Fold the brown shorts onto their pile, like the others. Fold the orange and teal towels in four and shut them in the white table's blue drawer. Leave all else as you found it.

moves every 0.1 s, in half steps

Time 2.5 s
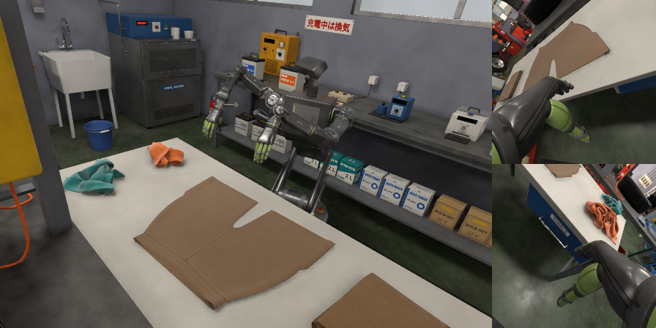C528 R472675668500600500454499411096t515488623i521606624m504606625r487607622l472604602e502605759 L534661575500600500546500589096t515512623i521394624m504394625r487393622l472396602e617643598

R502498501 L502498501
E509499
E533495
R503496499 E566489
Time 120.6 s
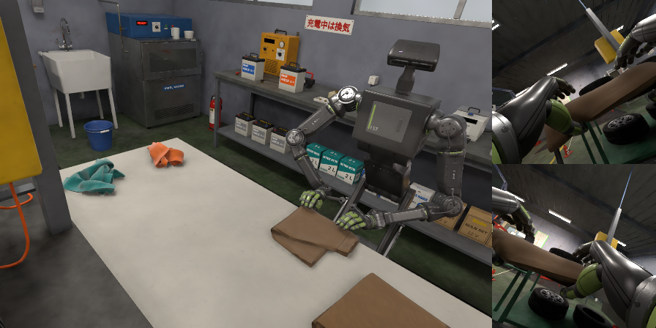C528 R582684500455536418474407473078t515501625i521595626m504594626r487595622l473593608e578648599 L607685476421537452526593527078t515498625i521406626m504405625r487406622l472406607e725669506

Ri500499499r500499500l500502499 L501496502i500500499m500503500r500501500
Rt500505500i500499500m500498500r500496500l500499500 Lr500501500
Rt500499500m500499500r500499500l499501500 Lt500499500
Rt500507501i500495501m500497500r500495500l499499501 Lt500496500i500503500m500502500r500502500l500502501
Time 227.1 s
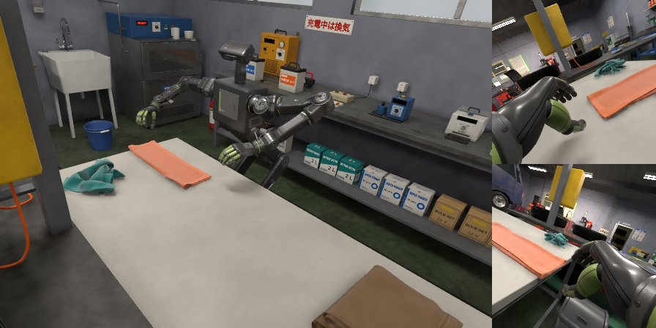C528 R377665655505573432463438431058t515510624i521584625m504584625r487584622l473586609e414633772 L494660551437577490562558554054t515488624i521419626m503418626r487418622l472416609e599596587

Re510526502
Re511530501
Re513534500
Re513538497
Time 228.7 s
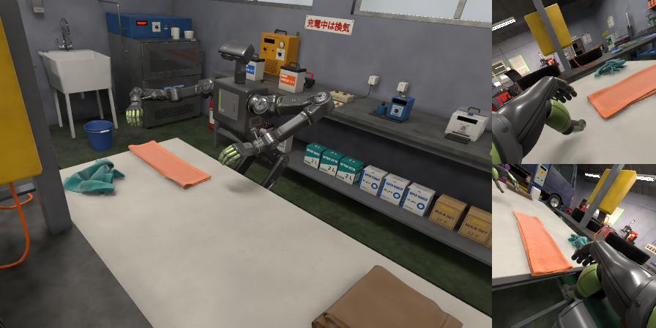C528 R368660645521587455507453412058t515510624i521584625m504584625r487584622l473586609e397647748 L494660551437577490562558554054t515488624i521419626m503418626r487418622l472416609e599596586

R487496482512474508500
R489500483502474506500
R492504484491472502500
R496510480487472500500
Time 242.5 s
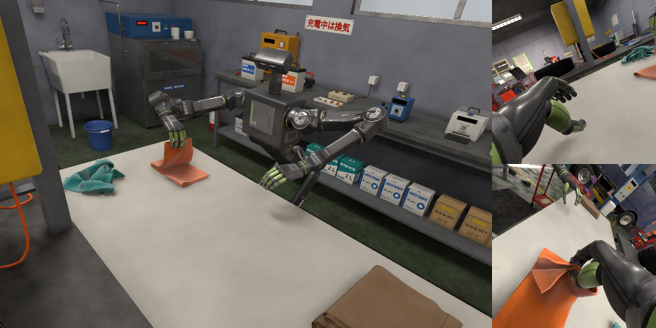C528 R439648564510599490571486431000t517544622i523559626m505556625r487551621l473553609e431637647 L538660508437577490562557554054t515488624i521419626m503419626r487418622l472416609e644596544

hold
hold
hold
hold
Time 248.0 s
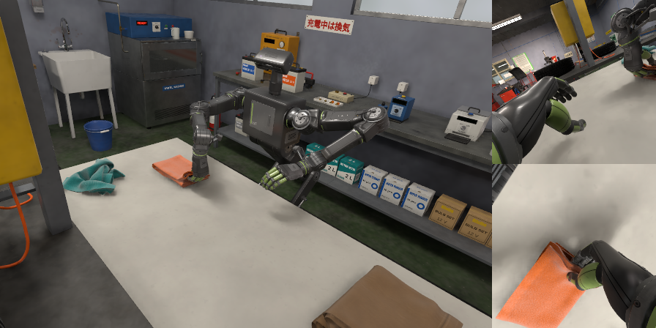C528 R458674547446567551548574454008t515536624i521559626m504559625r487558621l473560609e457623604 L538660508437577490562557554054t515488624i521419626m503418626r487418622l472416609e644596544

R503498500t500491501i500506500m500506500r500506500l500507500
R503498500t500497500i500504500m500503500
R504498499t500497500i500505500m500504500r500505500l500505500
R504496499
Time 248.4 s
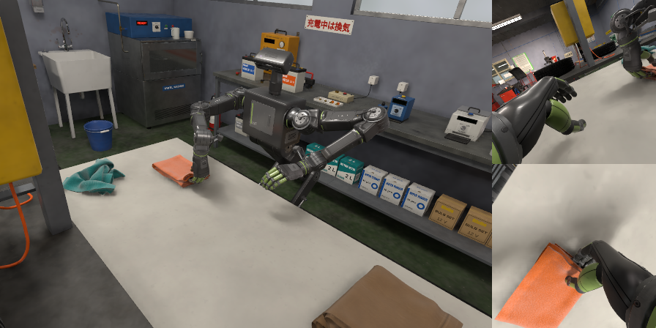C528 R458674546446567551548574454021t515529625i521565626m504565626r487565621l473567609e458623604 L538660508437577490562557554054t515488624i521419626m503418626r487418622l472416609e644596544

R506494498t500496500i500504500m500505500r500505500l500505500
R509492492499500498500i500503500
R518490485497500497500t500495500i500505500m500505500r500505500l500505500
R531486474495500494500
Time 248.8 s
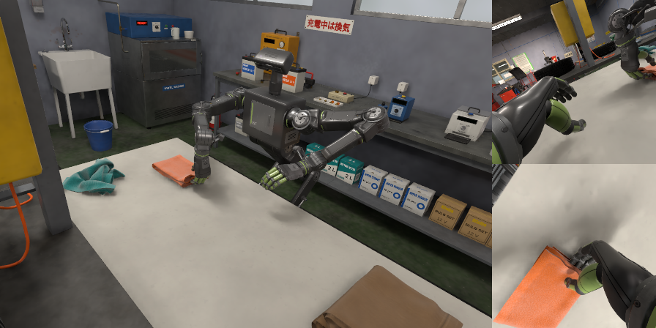C528 R461673544447568551549573453030t515525625i521570626m504570626r487570621l473572609e461623602 L538660508437577490562557554054t515488624i521419626m503418626r487418622l472416609e644596544

R531478474491500492500t500495500i500504500m500504500r500504500l500504500
R517472486488502489500e496480501
R503466497486502486500t500497500i500503500m500503500r500503500l500503500e477474516
R497456503484502484500e468472527
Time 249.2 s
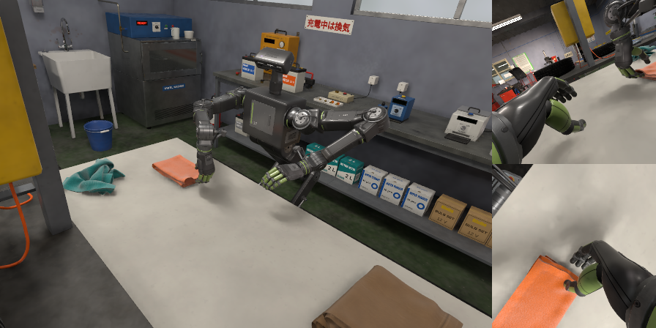C528 R465668540453576545554565447039t515520625i521574626m504574626r487574621l473576609e460619602 L538660508437577490562558554054t515488624i521419626m503418626r487418622l472416609e643596544

R497450505483502483500t500497500i500502500m500502500r500503500l500503500e467470525
R497444505483504483500r500502500l500502500e468466530
R498446504483504483500t501497500i500502500m500502500r500502500l500502500e472468526
R498450504483502483500
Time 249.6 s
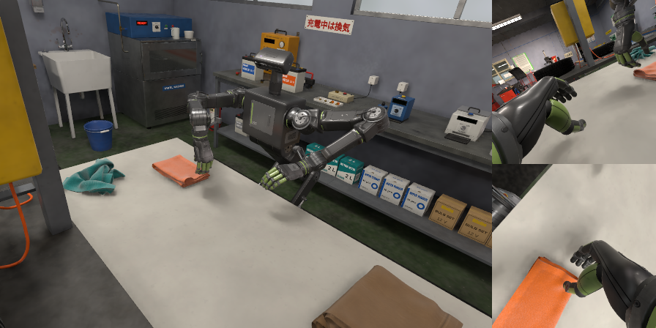C528 R465657540465587535561550438044t515517625i521576626m504576626r487577621l472579609e453612608 L538661508437577490562557554054t515488624i521419626m503418626r487418622l472416609e643596544

R494456505484504484500t500498500i500502500m500502500r500502500l500502500
R492464506487504487500
R491468511488504489500
R486468514488506489500i500501500
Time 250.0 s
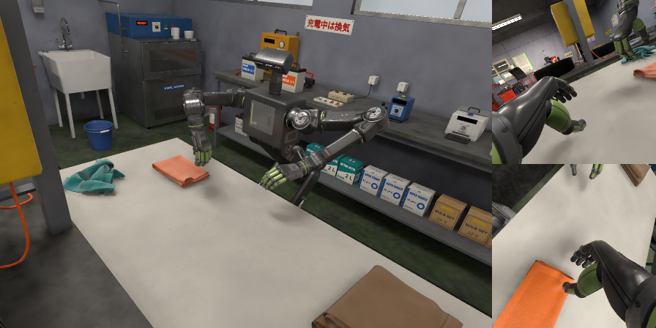C528 R464649541475593526564537432048t515515625i521578626m504578626r487579621l472581609e447610614 L538660508437577490562557554054t515488624i521419626m503419626r487418622l472416609e643596544

R479468518488506489500t500499500i500501500m500501500r500501500l500501500
R474470522488504489500
R469472526489506491500t500498500i500501500m500502500r500501500l500501500
R466474528488506492500i500501500
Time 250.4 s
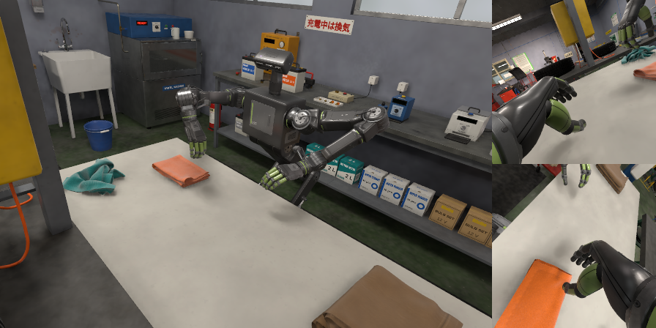C528 R460643544482596519563526427049t515515625i521579626m504579626r487580621l472582609e441610622 L538660508437577490562557554054t515488624i521419626m503419626r487418622l472416609e644596544

R465476532487504490500i500502500r500501500l500501500
R460476536488504489500
R454478539488506489500t500499500m500501500r500501500l500501500
R452482540488506489500
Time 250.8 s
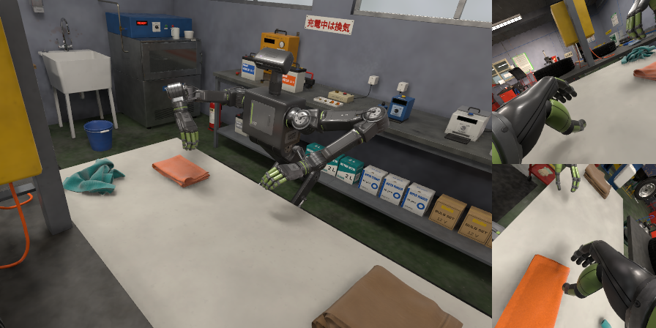C528 R451638551491599509562513422052t515513625i521581626m504581626r487581621l472583609e434612634 L538660508437577490562557554054t515488624i521419626m503419626r487418622l472416609e644596544

R452484540489504491500t500499500i500501500r500502500l500501500
R454486539491504492500
R459488535491504492500
R466494528494504492500
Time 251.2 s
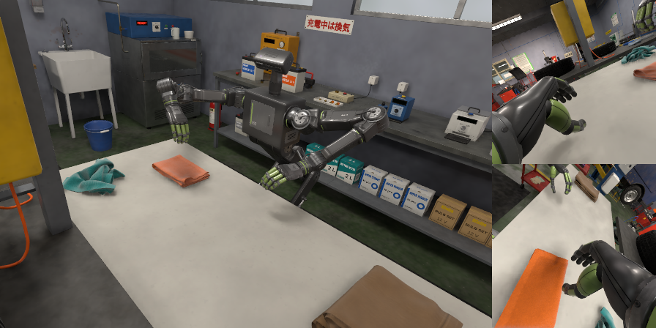C528 R441635559498600502560503420054t515513625i521581626m504581626r487582621l472584609e430614644 L538660508437577490562557554054t515488624i521419626m503418626r487418622l472416609e644596544

R479496518496502495500
hold
R498498504
hold
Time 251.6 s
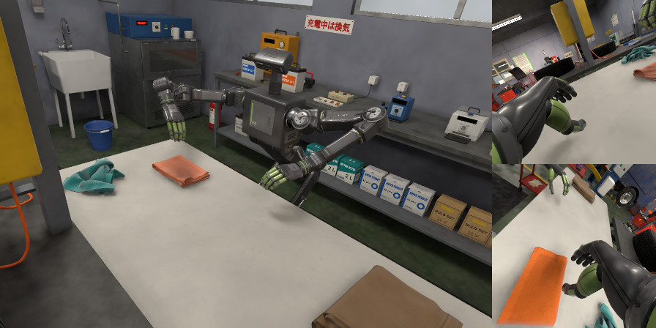C528 R438635561500600500559500419054t515513625i521581626m504581626r487582621l472584609e429615647 L538660508437577490562557554054t515488624i521419626m503419626r487418622l472416609e644596544

hold
R501498502
R504496499497500497500
R510494494492498494500
R518492487488496489500
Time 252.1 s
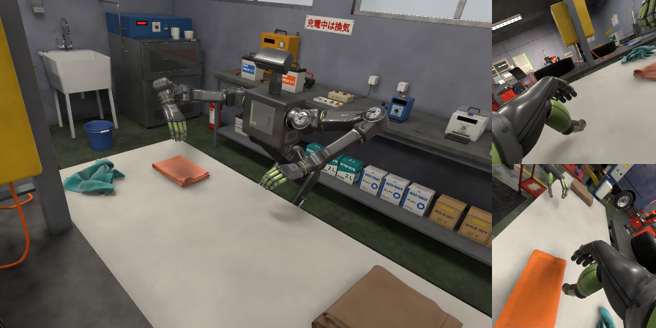C528 R440634560503600496560495420054t515513625i521581626m504581626r487582621l472584609e429616647 L538660508437577490562557554054t515488624i521419626m503418626r487418622l472416609e644596544

R526486484484494484500e500508503
R532480479478494480500e498508504
R536474475473496473500e498516507
R538466471469496469500e497520503
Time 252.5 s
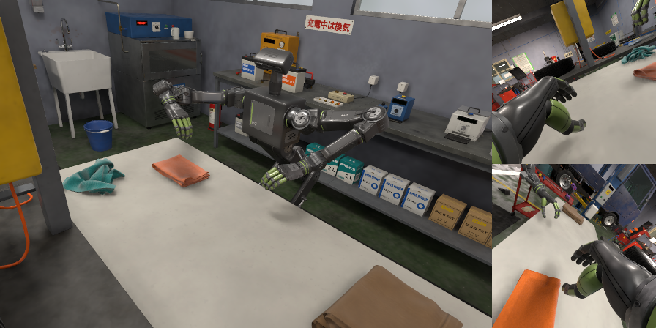C528 R448630553521596480560471425054t515512625i521581626m504581626r487582621l472584609e429618647 L538661508437577490562557554054t515488624i521419626m503418626r487418622l472416609e644596544

R537456469466498466500e498518504
R534446469462502461500e498522504
R525440471461506457500e498526507
R512430471462512451500e499530508
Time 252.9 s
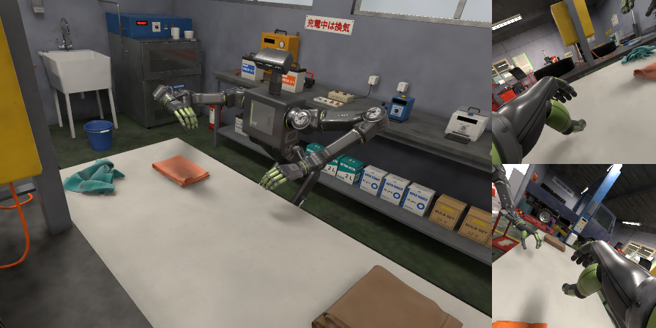C528 R456617545546576454544435438054t515512625i521581626m504581626r487582621l472584609e429623648 L538661508437577490562557554054t515488624i521419626m503419626r487418622l472416609e644596544

R498426473463516447500e501532510
R479424475464522444500e501532510
R459430477470530442500e502536512
R439440480477534438500e502534512
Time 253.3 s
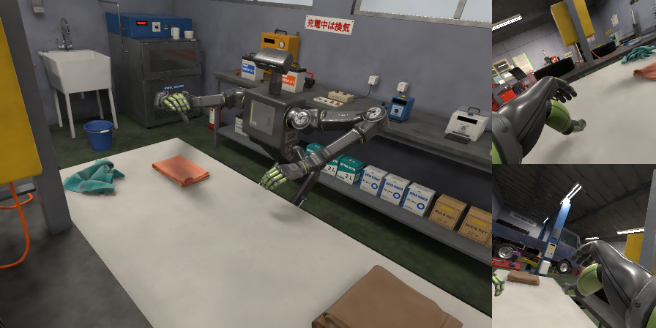C528 R450599538560538429500412453054t515512625i521581626m504581626r487582621l472584609e429630650 L538660508437577490562557554054t515488624i521419626m503418626r487418622l472416609e644596544

R419458484483538436500e502532512
R403480487493542435500e503534516
R393504491503546438500e504536515
R387526496511548444500e504532517
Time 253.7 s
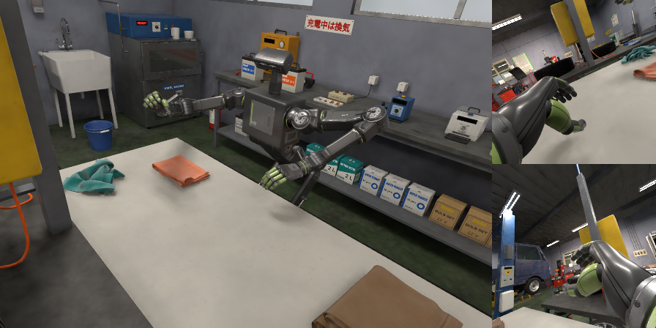C528 R428596534544510411446424465054t515512625i521581626m504581626r487582621l472584609e429637654 L538660508437577490562557554054t515488624i521419626m503418626r487418622l472416609e644596544

R387538506518550459500e501518520
R390542519528552477500e500510521
R398536534536550493500e498502523
R407536544545544504500e495492522
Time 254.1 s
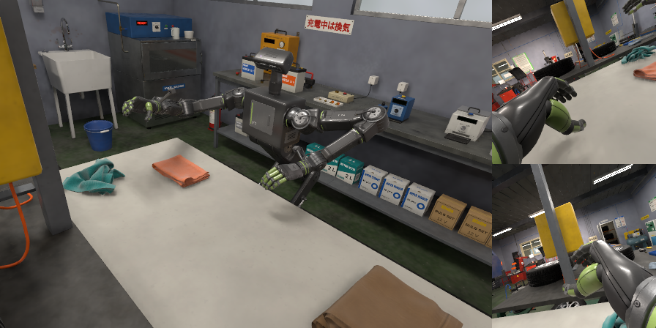C528 R403606539511527404424440475054t515512625i521581626m504581626r487582621l472584609e429639658 L538660508437577490562557554054t515488624i521419626m503419626r487418622l472416609e644596544

R418532555550538510500e495488522
R435532565556530513500e495484525
R450536574557522512500e495484525
R462538579559512511500e495482525
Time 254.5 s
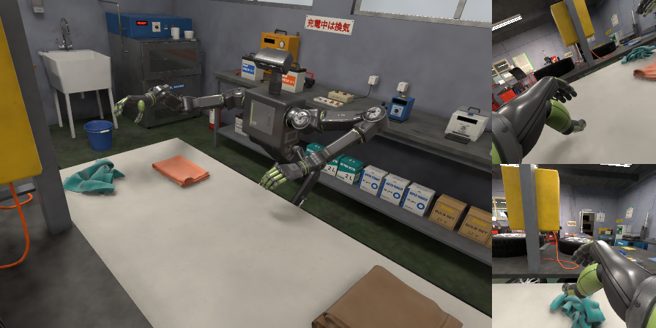C528 R389615554489563423423445466054t515512625i521581626m504581626r487582621l472584609e428636664 L538660508437577490562557554054t515488624i521419626m503419626r487418622l472416609e644596544

R472532581557504509500e496484524
R480526582553498508500e496482524
R490524579549492506500e498484525
R496518576544488505500e498486523
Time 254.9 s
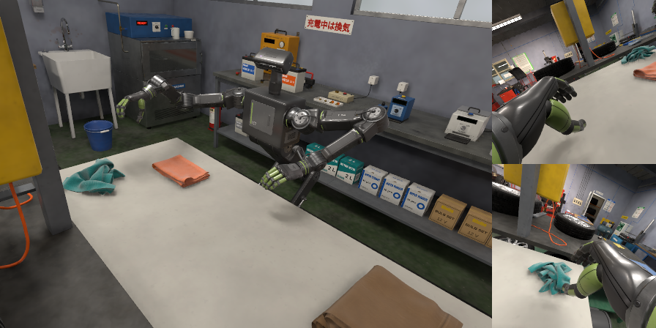C528 R385622572487587453427459445054t515512625i521581626m504581626r487582621l472584609e428633670 L538660508437577490562557554054t515488624i521419626m503419626r487418622l472416609e644596544

R501510572539484503500e500488521
R504506567534482503500e500490518
R503504560531482503500e500490516
R507504552525484502500e499490511
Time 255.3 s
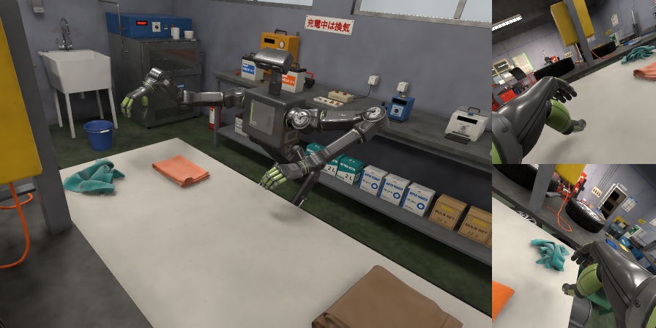C528 R386625587489596474437473427054t515512625i521581626m504581626r487582621l472584609e428631674 L538660508437577490562557554054t515488624i521419626m503419626r487418622l472416609e644596544

R509500545520484502500e500494513
R508500538517486501500
R506498529513490500500
R505498519508492501500
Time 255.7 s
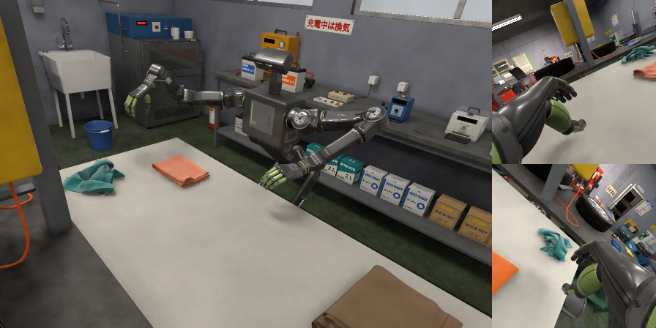C528 R388625595490598484444481419054t515512625i521581626m504581626r487582621l472584609e428629677 L538660509437577490562557554054t515488624i521419626m503419626r487418622l472416609e644596544

R502498512
R501498504502498499500
hold
hold
